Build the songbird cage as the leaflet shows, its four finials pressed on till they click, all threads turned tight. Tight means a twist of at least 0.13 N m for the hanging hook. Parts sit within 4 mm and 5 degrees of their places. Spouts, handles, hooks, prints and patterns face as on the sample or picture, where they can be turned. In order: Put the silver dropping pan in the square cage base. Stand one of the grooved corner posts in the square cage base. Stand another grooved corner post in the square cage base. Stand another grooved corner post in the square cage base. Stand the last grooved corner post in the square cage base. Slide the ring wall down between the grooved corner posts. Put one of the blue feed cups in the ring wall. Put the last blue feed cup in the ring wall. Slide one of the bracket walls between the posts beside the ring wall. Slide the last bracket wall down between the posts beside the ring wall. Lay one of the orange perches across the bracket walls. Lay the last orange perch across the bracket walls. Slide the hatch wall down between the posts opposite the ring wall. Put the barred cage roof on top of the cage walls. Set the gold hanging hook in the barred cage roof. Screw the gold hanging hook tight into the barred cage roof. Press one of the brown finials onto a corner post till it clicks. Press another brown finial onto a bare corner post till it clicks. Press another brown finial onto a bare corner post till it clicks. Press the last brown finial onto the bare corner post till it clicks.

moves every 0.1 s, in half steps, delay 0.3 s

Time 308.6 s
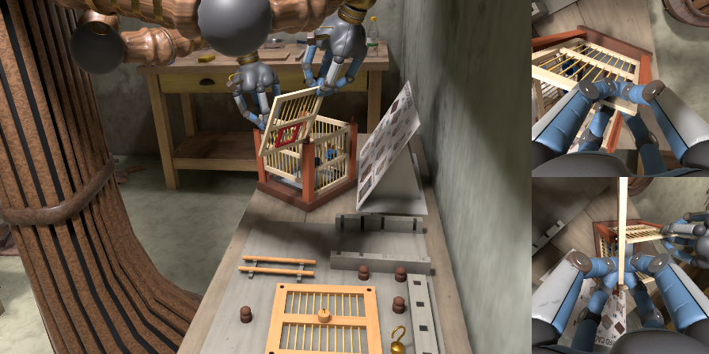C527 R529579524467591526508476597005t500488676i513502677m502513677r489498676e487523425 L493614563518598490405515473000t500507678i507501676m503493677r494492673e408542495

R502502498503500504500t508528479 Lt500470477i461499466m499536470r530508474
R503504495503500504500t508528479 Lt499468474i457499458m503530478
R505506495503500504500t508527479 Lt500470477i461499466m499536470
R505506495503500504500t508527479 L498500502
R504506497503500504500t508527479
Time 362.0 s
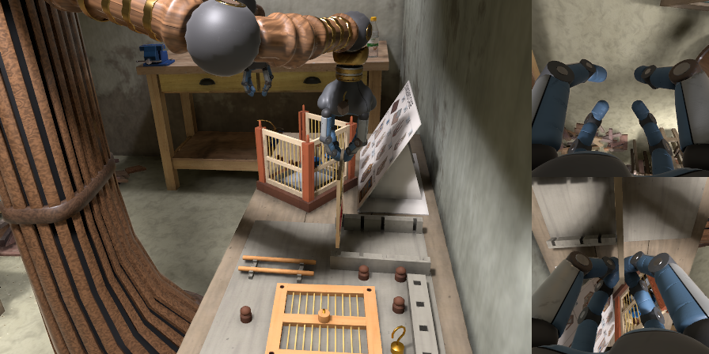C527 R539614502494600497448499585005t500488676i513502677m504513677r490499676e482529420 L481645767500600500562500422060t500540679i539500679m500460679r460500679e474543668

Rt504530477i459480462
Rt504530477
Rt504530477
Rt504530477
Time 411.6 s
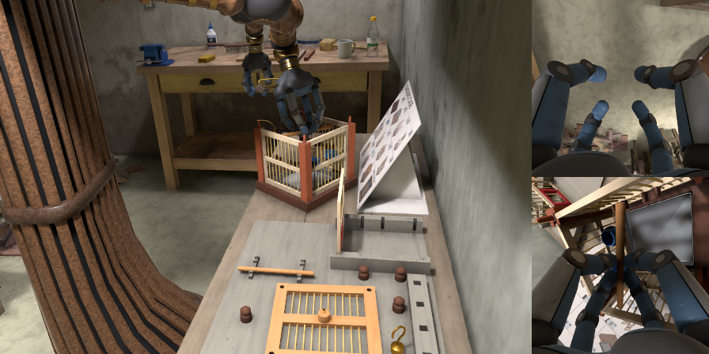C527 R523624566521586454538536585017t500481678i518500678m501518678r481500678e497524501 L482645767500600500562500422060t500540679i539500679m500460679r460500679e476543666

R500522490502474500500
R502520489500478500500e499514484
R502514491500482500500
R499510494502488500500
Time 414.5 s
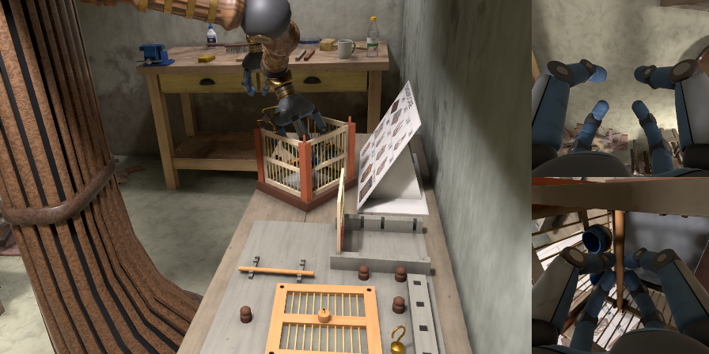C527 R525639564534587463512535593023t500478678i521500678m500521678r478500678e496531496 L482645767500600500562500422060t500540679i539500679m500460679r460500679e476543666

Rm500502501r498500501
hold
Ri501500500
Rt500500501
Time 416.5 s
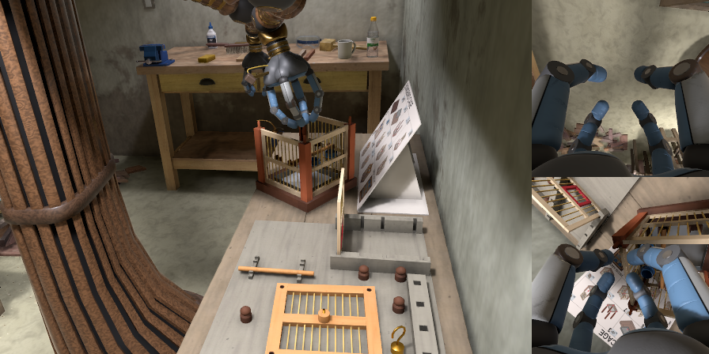C527 R517604537526592472531519593032t500474679i526500679m500526679r474500679e499513452 L482645767500600500562500422060t500540679i539500679m500460679r460500679e476543667

R470544404513524506500e448530394
R472552407513522504500
R471558412511520504500
R471558412511520506500
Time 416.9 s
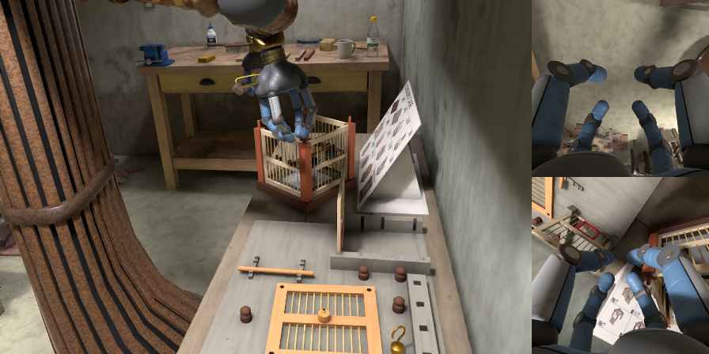C527 R510609516519596480547509588032t500474679i526500679m500526679r474500679e488518426 L482645767500600500562500422060t500540679i539500679m500460679r460500679e475543667

R471558412511522506500e425532416
R471558412511522506500e422526421
R471558412511522506500e419524428
R471558412511522506500e414524431
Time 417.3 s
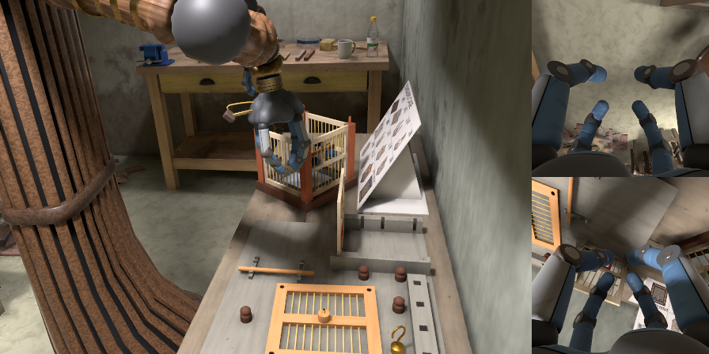C527 R504622497512598486561504580032t500474679i526500679m500526679r474500679e472526405 L482645767500600500562500422060t500540679i539500679m500460679r460500679e475543667

R471558412511522506500e413522439
R471558412509522506500
R474556417509520506500
R476552425509518506500
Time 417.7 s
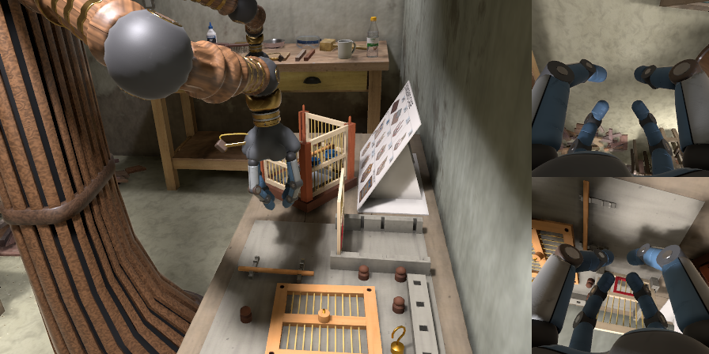C527 R497636476505600494574500567032t500474679i526500679m500526679r474500679e453531390 L482645767500600500562500422060t500540679i539500679m500460679r460500679e475543667

R482546446505512505500
R491538473502506502500
R496524491
R500508498500502500500
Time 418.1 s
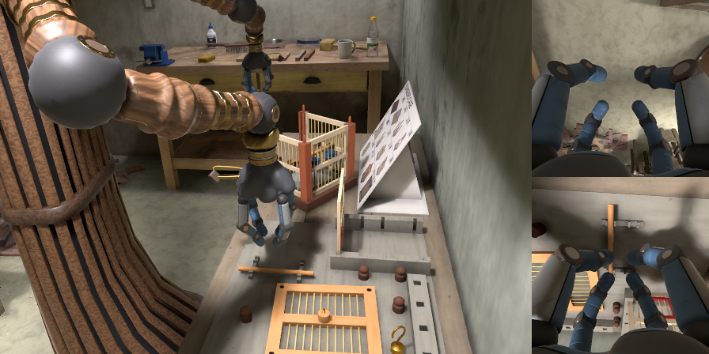C527 R492647461501600499582500557032t500474679i526500679m500526679r474500679e438535382 L482645767500600500562500422060t500540679i539500679m500460679r460500679e475543667

hold
hold
R507512497
R515528495
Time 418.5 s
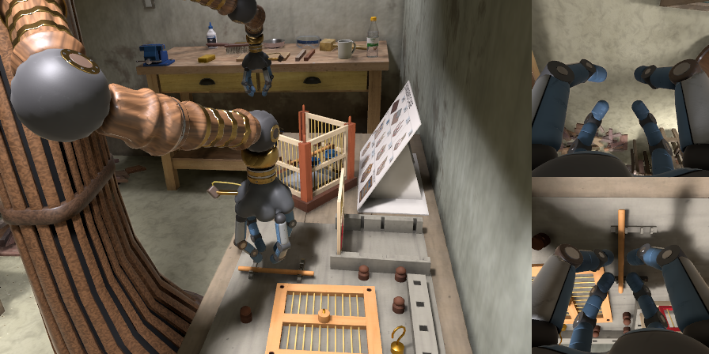C527 R492651460500600500583500555032t500474679i526500679m500526679r474500679e436537382 L482645767500600500562500422060t500540679i539500679m500460679r460500679e475543667

R515542495e517520517
R509546496e513520516
R502540498
R498530498
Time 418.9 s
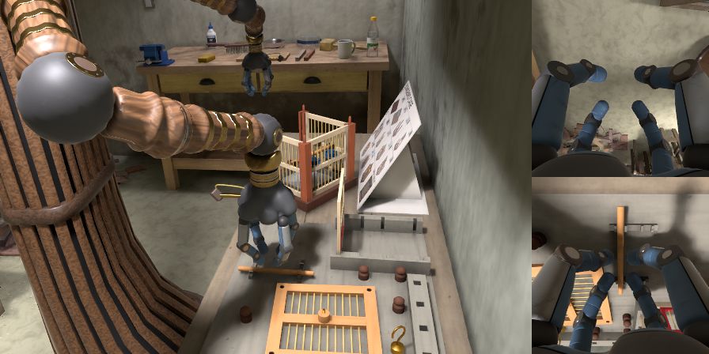C527 R494655459500600500583500555032t500474679i526500679m500526679r474500679e438540384 L482645767500600500562500422060t500540679i539500679m500460679r460500679e475543667

R498516498
hold
hold
hold
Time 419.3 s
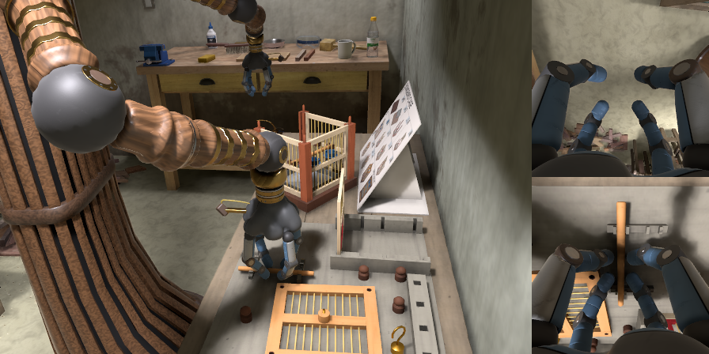C527 R495664459500600500583500555032t500474679i526500679m500526679r474500679e439544386 L482645767500600500562500422060t500540679i539500679m500460679r460500679e475543667

hold
hold
R500500498
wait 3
Rt500506500i495500500m500495500r505500500
R498498498i490500500r510500500
Rt500506500i495500500m500494500r505500500
Rt500506500i495500500m500494500r506500500
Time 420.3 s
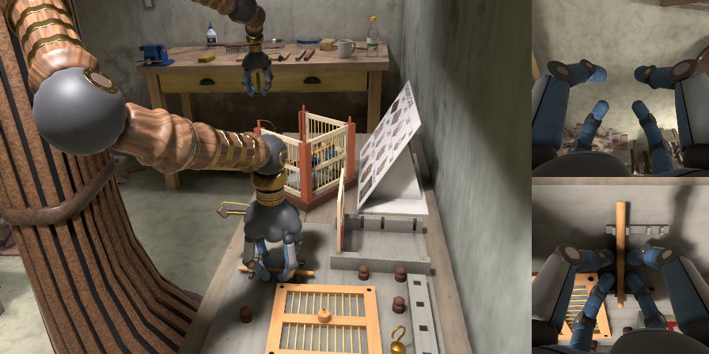C527 R495664459500600500583500555032t500474679i526500679m500526679r474500679e439544386 L482645767500600500562500422060t500540679i539500679m500460679r460500679e475543667

Rt500502498i497500498m500497498r503500498
Rt500504497i493500496m500494496r507501496
Rt500503497i493499496m499495496
Ri495498498m499496498r504501498
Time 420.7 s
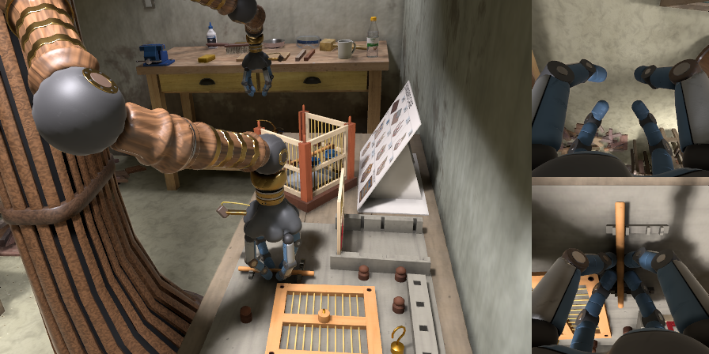C527 R495664459500600500583500555019t500481680i520500679m501520680r481499679e439544386 L482645767500600500562500422060t500540679i539500679m500460679r460500679e475543667

hold
Rm498497498
Rr503502498
hold
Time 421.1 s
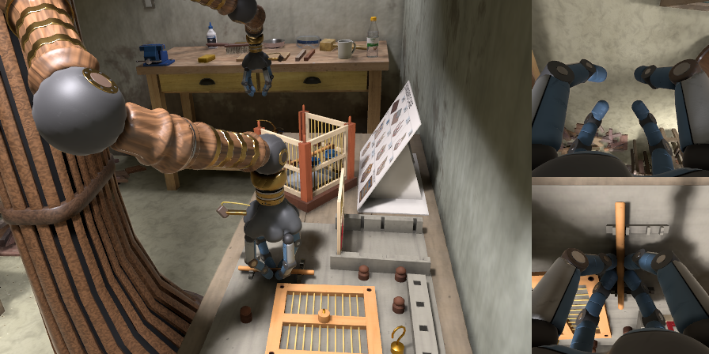C527 R495664459500600500583500555017t500482678i518501678m501518678r483499678e439544386 L482645767500600500562500422060t500540679i539500679m500460679r460500679e475543667

hold
R498498498
R498486500
R501464504500498500500i496496498m497497499
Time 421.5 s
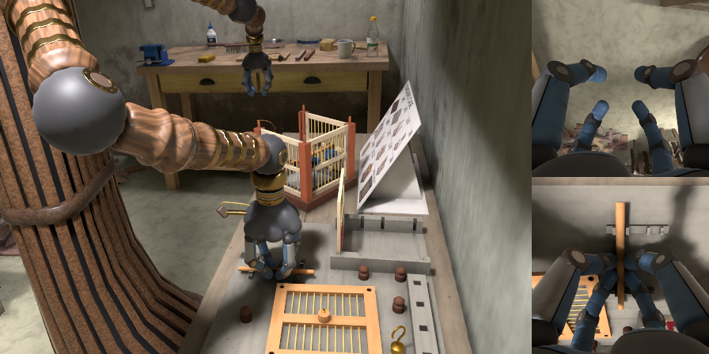C527 R495664459500600500583500555017t500482678i518501678m501519677r483499678e439544386 L482645767500600500562500422060t500540679i539500679m500460679r460500679e475543667

R504444520500496500500
R508434545500494500500
R513430567500490500500e555476520
R515430579500488500500e567478532
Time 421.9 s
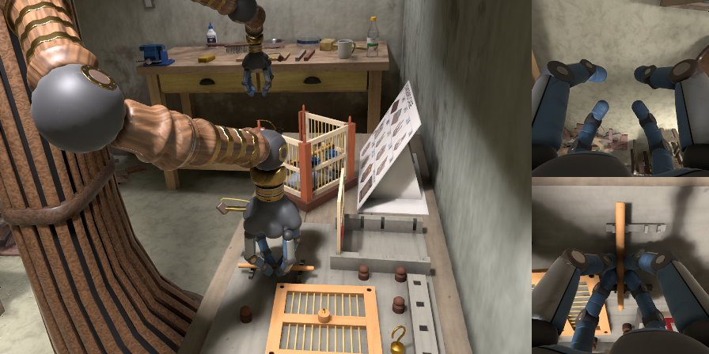C527 R495659460500600500583500556017t500482678i518501678m501519678r483499677e440540385 L482645767500600500562500422060t500540679i539500679m500460679r460500679e475543667

R515432583500488500500e570478538
R515434583500486500500r504503499
R515434583500486500500
R516434583500488502500
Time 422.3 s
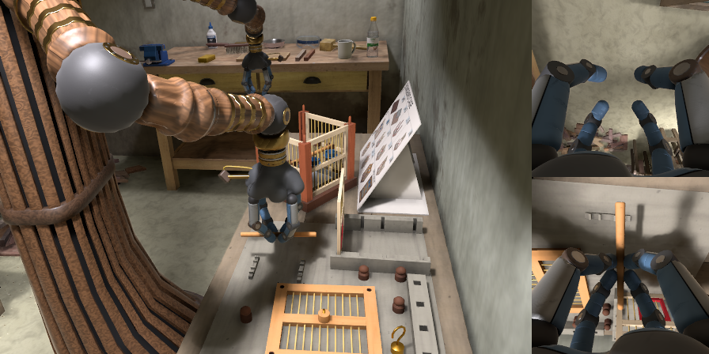C527 R499642478500600500578500563017t500481678i518501678m501519678r483499678e453535391 L482645767500600500562500422060t500540679i539500679m500460679r460500679e475543667

R516434583502488500500
R516434583502488500500e566476559
R516432583500486500500
R516432585500486500500
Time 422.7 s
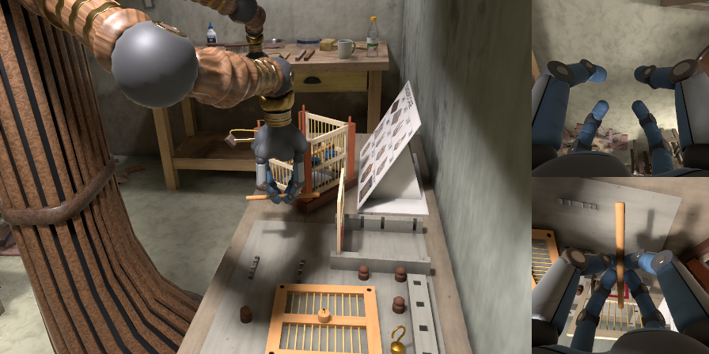C527 R503627496500600500571500570017t500481678i518501678m501519678r483499678e467532401 L482645767500600500562500422060t500540679i539500679m500460679r460500679e475543667

R516434585502488500500
R516436585502488500500e556472571
R516446586500486500500e556474579
R518464594500484500500e554484592
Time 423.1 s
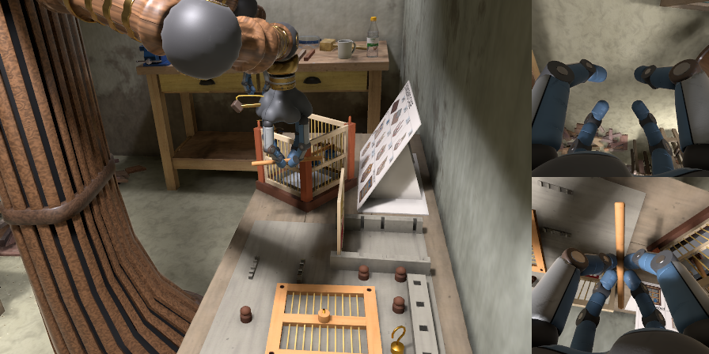C527 R506614513500600499565500576017t500481678i518501678m501519678r483499678e480526415 L482645767500600500562500422060t500540679i539500679m500460679r460500679e475543667

R519484602502484500500e549494601
R520496604502484500500e542504602
R522506604502486498500m497497499r504504498e536506605
R519518602502486498500e528512607
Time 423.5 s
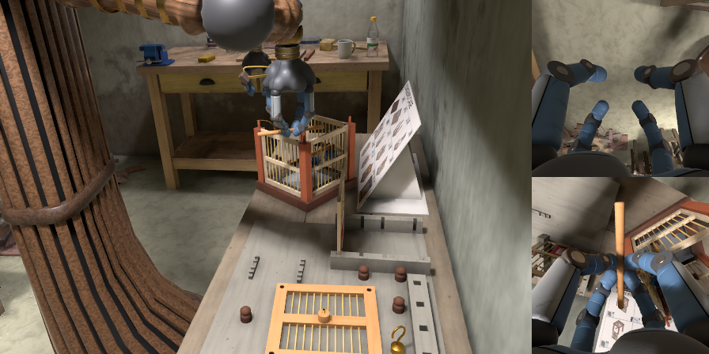C527 R511605533500600499556501583017t500481678i518501678m501519678r483499678e492522434 L482645767500600500562500422060t500540679i539500679m500460679r460500679e475543667

R519524600502484500500e522514606
R518526598502484500500e516514607
R515540579502488498500
R508562541
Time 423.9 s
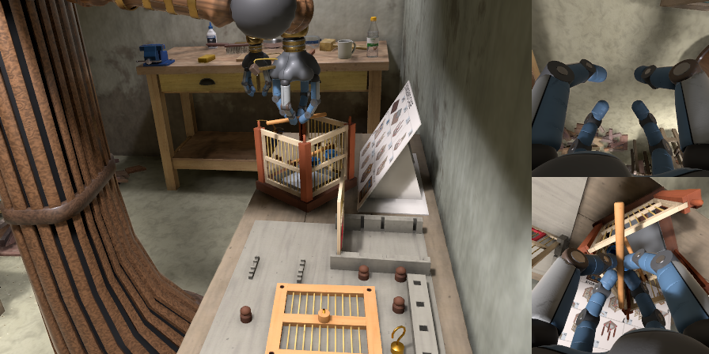C527 R516607556499600499546501589018t500482678i518501678m501519678r483500678e498523457 L482645767500600500562500422060t500540679i539500679m500460679r460500679e476543667

R500572510502492498500
R496564499502486498500e492530514
R492550500502480498500e494520513
R493536503502474498500e497514515
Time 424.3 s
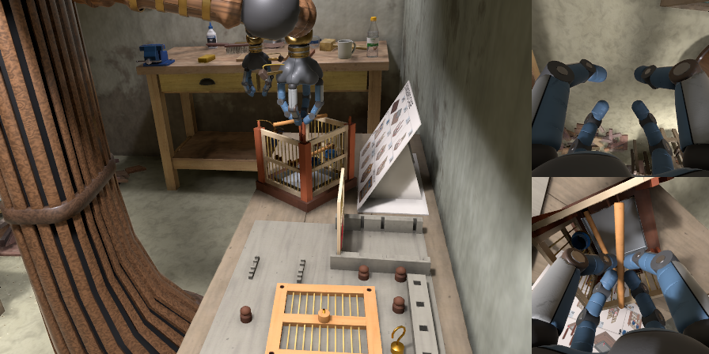C527 R519618571499600499539501592018t500482678i518501678m501519678r483500678e498530470 L482646767500600500562500422060t500540679i539500679m500460679r460500679e476543666

R491528506502472500500e499508514
R491524506502472500500e499508516
R491520506500476500500
R492516501500482500500
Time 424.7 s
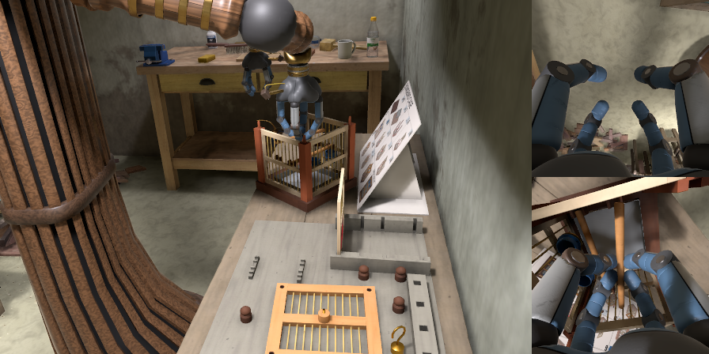C527 R517628572500600500523500597018t500482678i518501678m501519678r483500678e498533472 L482645767500600500562500422060t500540679i539500679m500460679r460500679e476543667

R494510501502488498500
hold
hold
R498498498500500500500
